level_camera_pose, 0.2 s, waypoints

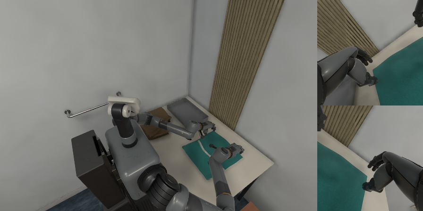R 439 946 577, 31 93 17, 82 -36 45, 51, tips 17 13 123, 27 80 125, 6 81 124, -16 81 121. L 332 945 766, 31 94 16, -82 35 -45, 50, tips 16 -13 124, 27 -80 125, 6 -80 125, -16 -81 121. Base. Camera 1034, -5 64 76, 100 8 0
R610737394531593517582464545051t500500500i500500500m500500500r500500500 L583736442531594516418535455050t500500500i500500500m500500500r500500500 B500500500

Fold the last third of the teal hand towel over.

R614738397522597512585475547051 L588738445522597511415525454051
